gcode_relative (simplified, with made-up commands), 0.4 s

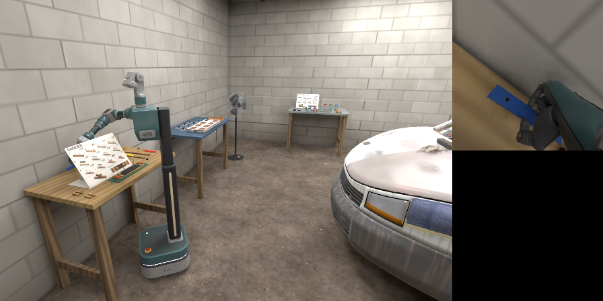R 577 -224 40, 0 1 -100, 82 -57 -1, 14, tips 17 26 107, 17 66 108, 6 44 64, -10 41 57, -22 41 52. Base. Camera 38 1782 768, -30 -89 -33, -95 32 0

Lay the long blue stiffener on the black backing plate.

G91 G1 X-3.3 Y4.1 Z58.7 A0.0 B-0.1 C2.5 S0.0
M100 (thumb) -0.9 0.9 -0.5
